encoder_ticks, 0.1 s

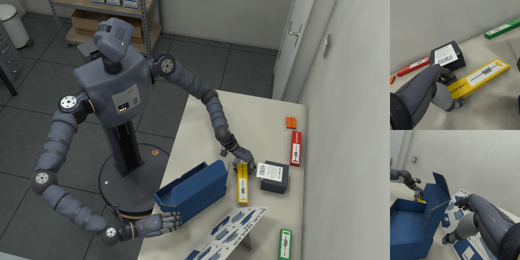R joints 87 47 -99 69 -6 48 102, 643 -157 198, 6 66 -75, 44 66 61, 90, tips 15 -5 125, 21 99 126, 4 100 126, -12 100 121, -28 100 105. L joints 26 36 -27 102 10 -78 75, 612 295 27, 27 -17 -95, -75 -65 -10, 40, tips 16 -15 124, 21 -71 125, 4 -69 125, -13 -66 121, -28 -66 109. Torso joints 692. Base. Camera 1076 -374 1437, -46 37 -81, 61 79 1
3040,2585,919,2835,1981,2596,3210,90,15,-5,125,21,99,126,4,100,126,-12,100,121,-28,100,105,2346,2459,1739,3214,2157,1164,2901,40,16,-15,124,21,-71,125,4,-69,125,-13,-66,121,-28,-66,109,692,0,0,2048

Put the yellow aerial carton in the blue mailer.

3041,2586,919,2838,1981,2594,3211,90,15,-5,125,22,99,125,4,100,126,-12,99,122,-28,100,105,2315,2516,1794,3293,2229,1142,2883,26,16,-28,122,21,-63,124,4,-66,124,-13,-64,121,-28,-66,109,692,0,0,2048
